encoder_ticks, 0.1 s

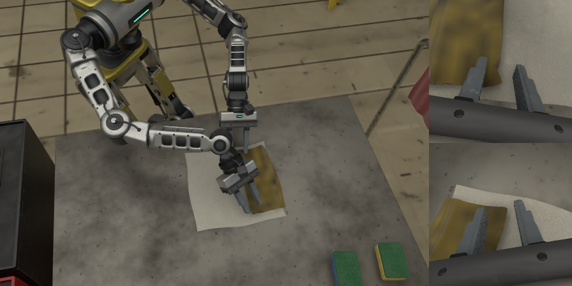R joints 78 29 -74 59 -143 62 53, 723 -281 915, 70 -24 -67, -29 -96 4, 35. L joints 72 1 -69 65 -120 53 9, 592 -147 915, 44 -59 -68, -78 -63 4, 35. Torso joints 347. Camera 886 -750 1986, -29 46 -84, 83 56 2
2930,2378,1204,2720,427,2749,2656,35,2868,2057,1264,2785,681,2653,2156,35,347

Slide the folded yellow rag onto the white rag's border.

2919,2374,1201,2711,419,2735,2663,35,2856,2055,1259,2778,674,2639,2153,35,346
